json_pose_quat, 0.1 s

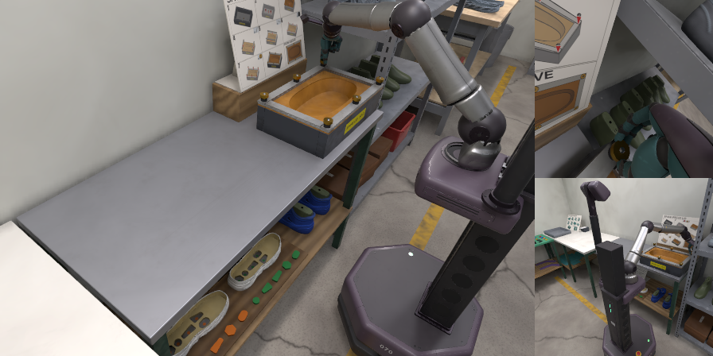R 683 -235 955, 0 0 -100, 37 -93 0, 17, tips 5 29 123, 24 60 124, 9 63 125, -9 40 59, -21 39 53. Base. Camera 57 1066 1509, 42 -64 -64, -81 -59 7
{"arm": {"position": [0.683, -0.235, 0.955], "rotation": [0.001, -0.982, -0.187, 0.000], "gripper": 0.017, "thumb": [0.005, 0.029, 0.123], "index": [0.024, 0.060, 0.124], "middle": [0.009, 0.063, 0.125], "ring": [-0.009, 0.040, 0.059], "little": [-0.021, 0.039, 0.053]}, "base": [0.000, 0.000, 0.000]}

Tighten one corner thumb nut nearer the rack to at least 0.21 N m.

{"arm": {"position": [0.683, -0.234, 0.955], "rotation": [0.001, -0.999, -0.053, 0.000], "gripper": 0.002, "thumb": [0.024, 0.065, 0.106], "index": [0.020, 0.043, 0.117], "middle": [0.006, 0.043, 0.115], "ring": [-0.010, 0.041, 0.057], "little": [-0.021, 0.040, 0.051]}}
